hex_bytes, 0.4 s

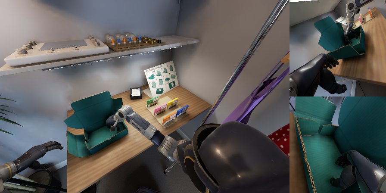R -226 634 396, 0 100 0, -95 0 32, 47, tips 15 14 125, 21 74 125, 3 76 125, -12 76 121, -27 78 109. L -480 570 191, 11 95 30, -35 32 -88, 69, tips 15 -5 124, 21 -89 125, 4 -89 126, -12 -89 122, -28 -91 108. Base. Camera 652, 0 64 77, 100 0 0

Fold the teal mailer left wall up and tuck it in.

80180180780080080075280882D8048008008008107F480480080080080080080089D63986999980DAEC47D800800800800800800800800800800800800800800800800800800
